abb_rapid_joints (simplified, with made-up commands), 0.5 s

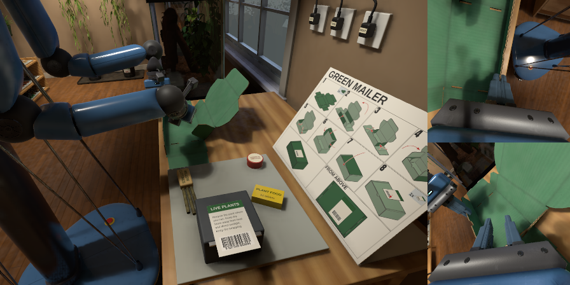R joints 5 -12 104 49 -70 130, 446 -87 859, 41 67 -61, 67 -68 -29, 28. L joints -13 2 97 16 -99 87, 417 74 821, -8 -25 -96, -95 32 0, 3. Torso joints 725. Base. Camera 180 -774 1239, 40 72 -56, 86 -50 -3
T_ROB_R: MoveAbsJ [4.5,-12.4,103.6,48.6,-70.0,130.1], v10, fine, tool0;
T_ROB_R: g_MoveTo 28.0;
T_ROB_L: MoveAbsJ [-13.4,1.5,96.7,15.6,-99.2,87.4], v10, fine, tool0;
T_ROB_L: g_MoveTo 2.6;
Set_torso [724.7];
Set_base [0.0,0.0,0.0];

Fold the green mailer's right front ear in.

T_ROB_R: MoveAbsJ [18.4,-17.8,102.7,55.6,-91.1,87.2], v300, fine, tool0;
T_ROB_R: g_MoveTo 0.0;
T_ROB_L: MoveAbsJ [-13.5,1.7,96.4,15.3,-99.5,87.4], v10, fine, tool0;
T_ROB_L: g_MoveTo 0.0;
Set_base [0.0,0.1,0.0];
